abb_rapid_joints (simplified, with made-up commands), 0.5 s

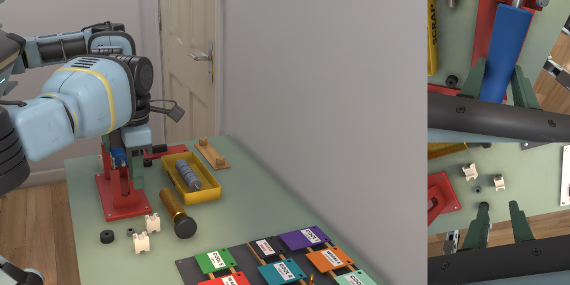R joints 129 43 -92 107 -81 93 -130, 485 -189 972, 0 0 -100, 27 -96 0, 29. L joints 123 23 -89 112 95 -91 15, 418 48 937, 0 0 -100, -96 -27 0, 35. Torso joints 382. Base. Camera 564 -938 1381, 9 91 -41, 100 -10 0
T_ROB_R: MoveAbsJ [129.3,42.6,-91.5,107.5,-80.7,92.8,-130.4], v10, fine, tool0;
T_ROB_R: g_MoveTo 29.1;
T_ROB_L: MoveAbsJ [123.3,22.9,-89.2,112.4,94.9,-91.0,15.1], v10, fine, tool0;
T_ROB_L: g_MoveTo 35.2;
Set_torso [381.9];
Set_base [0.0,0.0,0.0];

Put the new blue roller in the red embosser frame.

T_ROB_R: MoveAbsJ [129.1,42.6,-91.6,107.5,-80.8,92.7,-130.4], v10, fine, tool0;
T_ROB_L: MoveAbsJ [120.0,23.3,-91.9,113.1,90.5,-88.5,15.3], v80, fine, tool0;
T_ROB_L: g_MoveTo 29.2;
Set_base [0.1,0.0,0.0];
